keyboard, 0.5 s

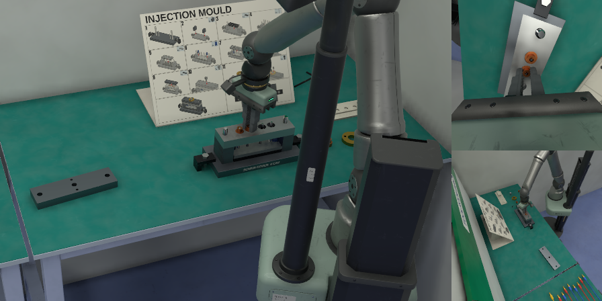R 132 1069 1505, 0 100 0, -71 0 71, 12. Base. Camera 1173, 4 61 79, 100 -7 0

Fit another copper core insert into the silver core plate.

> z15
